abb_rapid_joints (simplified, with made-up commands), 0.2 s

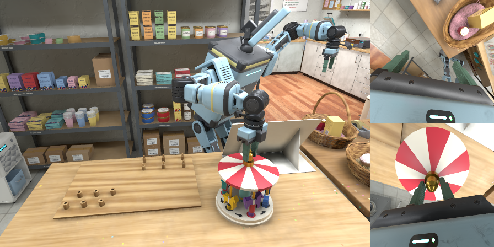R joints -39 104 65 88 -84 93 -163, 462 -542 239, -1 -1 -100, 11 99 -1, 37. L joints 8 124 25 102 123 -90 24, 422 418 379, 0 0 -100, 0 -100 0, 110. Torso joints 437. Base. Camera 808 -1224 727, -63 64 -44, 72 69 -2
T_ROB_R: MoveAbsJ [-39.2,104.3,65.4,87.5,-83.8,92.9,-163.3], v10, fine, tool0;
T_ROB_R: g_MoveTo 36.6;
T_ROB_L: MoveAbsJ [8.3,123.8,25.3,102.4,123.3,-89.5,24.3], v10, fine, tool0;
T_ROB_L: g_MoveTo 110.0;
Set_torso [436.7];
Set_base [0.0,0.0,0.0];

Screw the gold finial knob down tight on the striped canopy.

T_ROB_R: MoveAbsJ [-39.2,104.3,65.3,87.3,-83.8,92.9,-163.1], v10, fine, tool0;
T_ROB_R: g_MoveTo 2.1;
